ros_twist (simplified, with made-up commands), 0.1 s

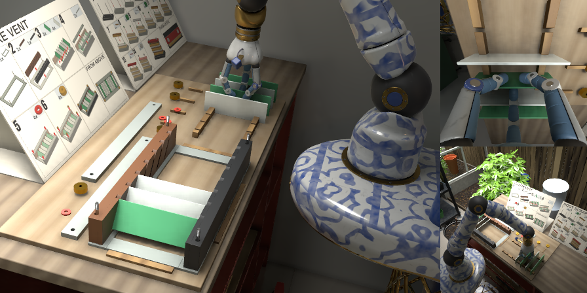R 419 -246 62, 0 0 -100, 87 -50 0, 22, tips 0 -19 146, 17 10 147, -16 9 147. Camera 147 1092 707, 19 -84 -51, -96 -28 9

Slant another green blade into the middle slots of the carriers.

twist: {linear: {x: 0.000, y: 0.000, z: 0.000}, angular: {x: 0.00, y: 0.00, z: 0.00}}
gripper: {position: 0.022}
thumb: {thumb_x: 0.000, thumb_y: 0.000, thumb_z: 0.000}
index: {index_x: 0.000, index_y: 0.000, index_z: 0.000}
middle: {middle_x: 0.000, middle_y: 0.000, middle_z: 0.000}
